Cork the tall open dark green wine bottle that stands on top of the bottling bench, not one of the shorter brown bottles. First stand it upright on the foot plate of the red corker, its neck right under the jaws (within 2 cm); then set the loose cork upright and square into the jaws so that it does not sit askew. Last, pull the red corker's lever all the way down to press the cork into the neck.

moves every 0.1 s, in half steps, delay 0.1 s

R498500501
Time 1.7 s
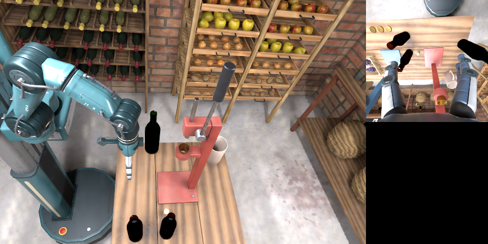C551 R479677345500600500489500599106t500437622i510562623m490562623e427597356

R496502506499502498500
R492504515498508496500
R487508528495514494500
R482512542493520490500
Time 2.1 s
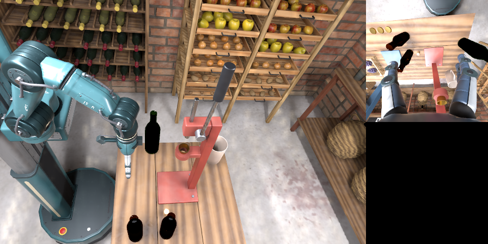C551 R478678348503600498495502600106t500437622i510562623m490562623e425596357

R480514551491524486500
R476518558491528485500
R473520561489532485500
R474520563490532487500
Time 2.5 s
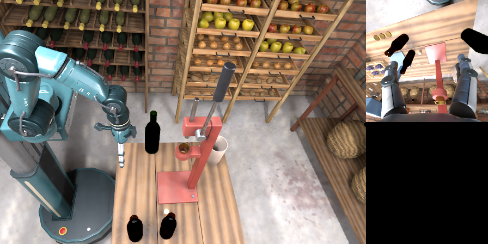C551 R473682360512599488517509598106t500437622i510562623m490562623e419594362

R477522564489532485500
R479522563487532486500
R479522563487532486500e519506531
R479524563485532487500e527510538
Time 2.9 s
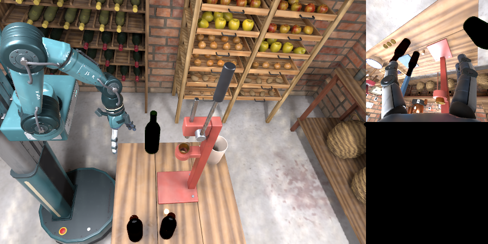C551 R469687374519595475540516590106t500437622i510562623m490562623e420594369

R477524564485532487500e533514555
R479524567484530485500
R480526567484530485500
R484528569484530485500
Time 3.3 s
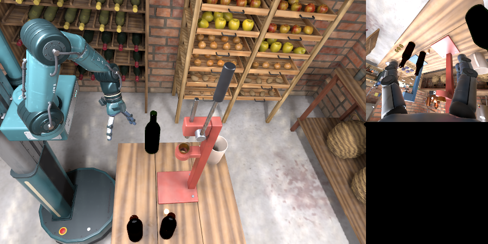C551 R464692388521588458561521576106t500437622i510562623m490562623e428598384

R487530570482528486500
R487530570481526487500
R491532570480526485500
R494534571477524484500
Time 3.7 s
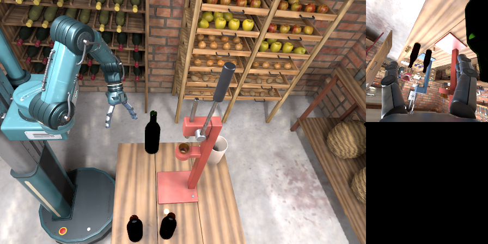C551 R462698402520580444576524561106t500437622i510562623m490562623e434604401

R500536571477522484500
R505540568476518482500
R512544563475514481500
R523546558473512480500
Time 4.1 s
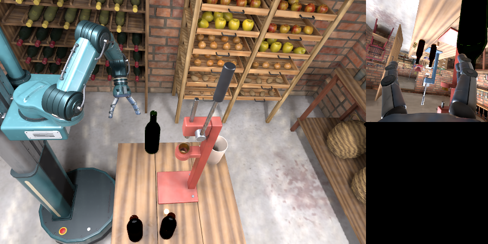C551 R463708419520563425588522541106t500437622i510562623m490562623e441625430

R534548548474508477500
R543550540474504477500
R552552531475500474500
R559554523476496473500
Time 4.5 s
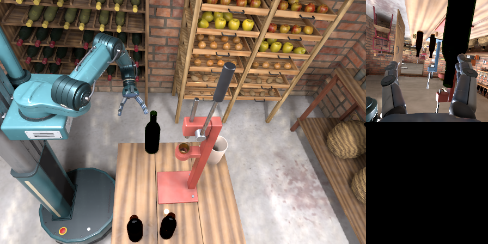C551 R473719429525541412593514533106t500437622i510562623m490562623e447648447

R560550514479494474500
R557544509483492477500
R546534503489494481500
R532524498493494486500
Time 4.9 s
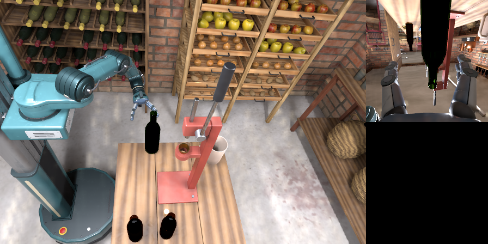C551 R484728432532525409594504534106t500437622i510562623m490562623e450665451

R518512496497496493500
R507502497499498498500
R501498497
hold
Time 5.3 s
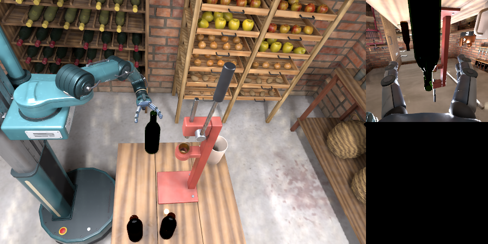C551 R487730432535521409593500536106t500437622i510562623m490562623e451673451

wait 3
R497498495
hold
hold
R498498496t500501500i500499500m500499500
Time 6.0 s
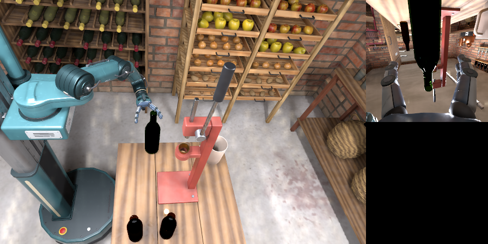C551 R487730431535521409593500536106t500437622i510562623m490562623e451673451

R502500486t500509500i500491500m500491500
R507502472t500508502i500497501m500497501
R513506461t500516504i500488503m500488503
R514508454t500502499i500497499m500497499
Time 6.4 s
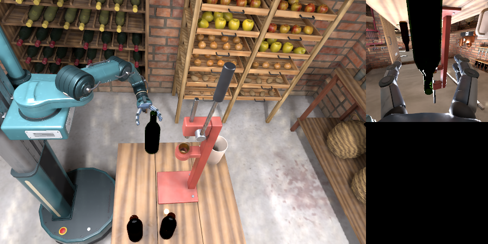C551 R489731426535521409593500536097t500445624i510557624m490557624e453672448

R515508451i500498499m500498499
R515508453t500496497i500501498m500501498
R513506461t500501500i500500499m500500499
R509504472t500517502i500486502m500486502
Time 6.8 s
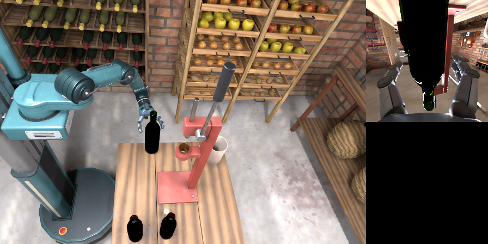C551 R493733417535521409593500536093t500446623i510553624m490553624e456672443

R502502486t500501500i500499500m500499500
Rt500510500i500493501m500493501
R498498496t500492498i500505498m500505498
Ri500504499m500504499
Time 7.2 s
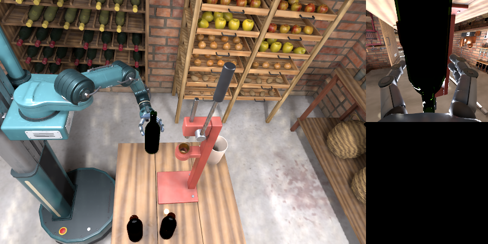C551 R494733415535521409593500536078t500454624i510547624m490547624e457672442

hold
hold
Rt500507500i500496500m500496500
Rt500508500i500496500m500496500
Rt500506500
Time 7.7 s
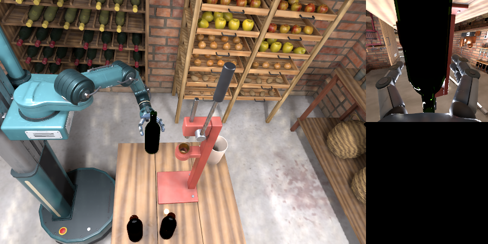C551 R494733415535521409593500536085t500451622i510550624m490550624e457672442

Ri500496500m500496500
Ri500496500m500496500
Ri500496500m500496500
Rt500502500i500496500m500496500
Rt500503500i500496500m500496500
Ri500496500m500496500
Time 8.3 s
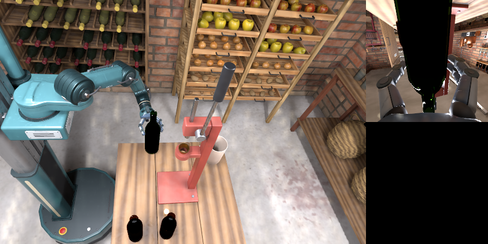C551 R494733415535521409593500536074t500455622i510543623m490543623e457672442

Rt500503500i500496500m500496500
Rt500503500i500496500m500496500
Rt500503500i500496500m500496500
Rt500503500i500495500m500495500
Rt500505500
Rt500520498i500485499m500485499
Rt500533493i500475496m500475496
R496492497t500537490i500472494m500472494
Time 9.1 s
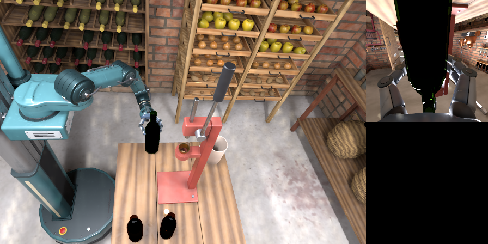C551 R494733415535521409593500536063t500460622i510538623m490538623e457672442

R496482497t500538489i500470493m500470493
R499474498i500469493m500469493
R497472499
R495474498
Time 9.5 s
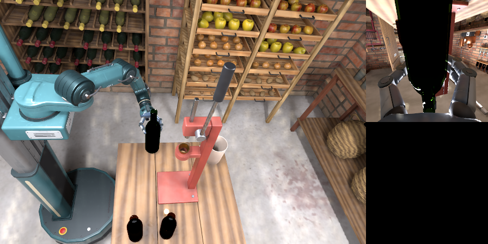C551 R494730415535521409593500536062t500461622i510537623m490537623e457668442

hold
hold
hold
R505494487500496500500
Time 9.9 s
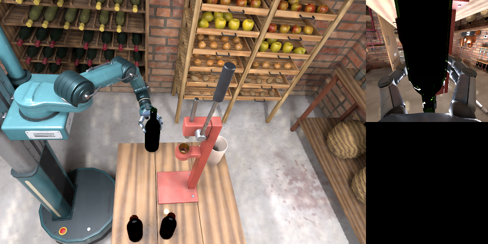C551 R494728415535521409593500536062t500461622i510537623m490537623e457666442

R511494473500492500500
R520496458500490500500
R525496446499486498500e510494460
R535494433499480498500e516490448
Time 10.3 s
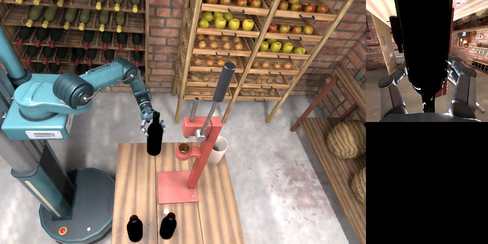C551 R498728407542520412590500543062t500461622i510537623m490537623e459664436

R540496421500478500500
R542496416500478500500
R542492416500476500500
R542494416500476500500
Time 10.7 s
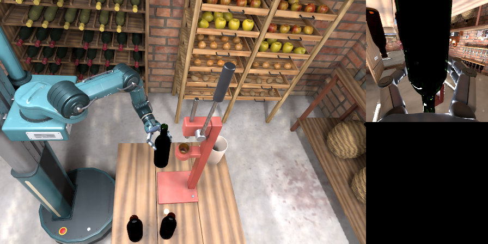C551 R509728390557521421581500558062t500461622i510537623m490537623e464661422

R542496416500476500500
R541496419500476500500
R540494421500478500500
R535494433501482497500
